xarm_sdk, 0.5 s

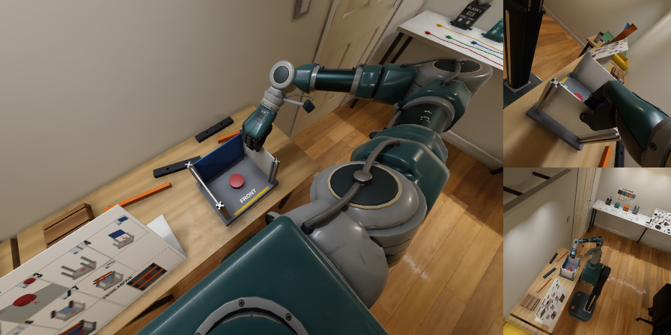R 352 -260 179, -4 10 -99, -17 98 10, 0, tips 15 39 124, 21 53 126, 5 52 126, -13 51 122, -28 50 109. Base. Head -37 62. Camera 103 -44 661, 37 -28 -89, -60 -80 0
arm.set_servo_cartesian([352.4, -260.2, 179.5, 174.0, -1.2, -169.9])
arm.set_gripper_position(0)
arm.move_thumb(15.2, 38.8, 124.1)
arm.move_index(20.6, 53.3, 125.8)
arm.move_middle(4.7, 51.9, 125.6)
arm.move_ring(-12.8, 51.0, 121.5)
arm.move_little(-27.7, 50.1, 108.7)
base.move(0.0, 0.0, 0.0)
head.move(-37.2, 62.4)

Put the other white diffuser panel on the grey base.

arm.set_servo_cartesian([351.4, -260.5, 161.0, 173.8, -1.4, -169.9])
arm.move_thumb(15.5, 40.2, 123.3)
arm.move_index(20.7, 52.1, 125.3)
arm.move_middle(4.7, 51.7, 125.4)
arm.move_ring(-12.0, 50.0, 121.5)
arm.move_little(-27.7, 50.5, 108.6)
